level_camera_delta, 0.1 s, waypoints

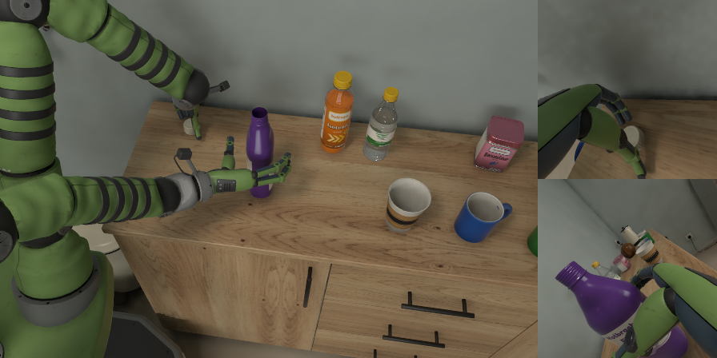R -27 839 685, 40 26 88, 91 0 -41, 118, tips 15 -28 141, 23 111 144, 6 111 144. L -206 941 855, 0 100 -1, 50 -1 -87, 72, tips 15 3 145, 23 -84 144, 6 -84 144. Camera 966, 0 81 58, 100 0 0

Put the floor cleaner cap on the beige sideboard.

R492491467500500500500t500501500i500500500m501501500 L500466500500501500501t500500500i500500500m500499500
